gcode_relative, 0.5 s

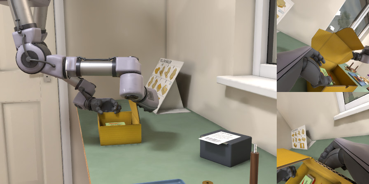R 435 -53 943, -34 78 -53, 92 40 0, 0, tips 15 44 124, 21 53 126, 5 50 125, -11 40 63, -27 37 57. L 300 95 880, 21 -95 -24, -97 -17 -17, 44, tips 19 -17 125, 23 -76 125, 5 -76 125, -11 -40 66, -27 -37 60. Base. Camera 431 -1254 1180, 0 99 -16, 100 0 -1

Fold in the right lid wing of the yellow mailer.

T1 G91 G1 X1.2 Y1.5 Z-0.6
T1 M100 (thumb) -0.4 -4.0 0.6
T1 M100 (index) 0.0 3.7 0.6
T1 M100 (middle) 0.0 3.9 1.0
T1 M100 (ring) -0.1 1.0 -1.9
T1 M100 (little) -0.1 1.2 -1.5
T2 G91 G1 X0.0 Y0.0 Z0.0 A0.0 B0.0 C0.0 S51.9
